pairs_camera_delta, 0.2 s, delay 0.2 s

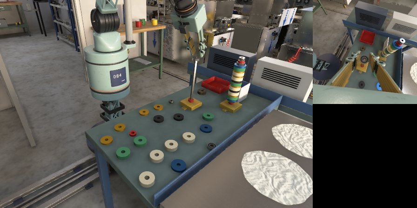R 201 -262 1001, 34 47 82, 79 33 -52, 37. Camera 609, 2 -85 -52

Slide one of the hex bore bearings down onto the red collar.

position x=+0 y=+3 z=+2 grip=-16
